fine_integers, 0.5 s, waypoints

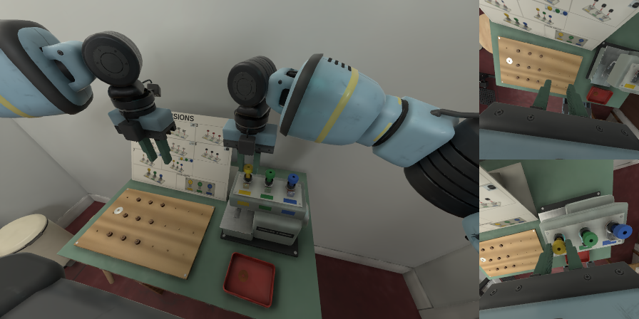R 498 65 216, 0 0 -100, -1 -100 0, 25. L 450 280 250, 0 0 -100, 0 -100 0, 31. Base. Head 13 41. Camera 203 19 506, 73 17 -66, 23 -97 0
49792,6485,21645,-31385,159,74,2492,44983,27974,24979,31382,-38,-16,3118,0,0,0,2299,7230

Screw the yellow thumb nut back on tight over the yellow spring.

49815,6417,21637,-27047,16003,7,1850,44981,27975,24999,31381,-33,-15,3118,0,-13,-2,2279,7226
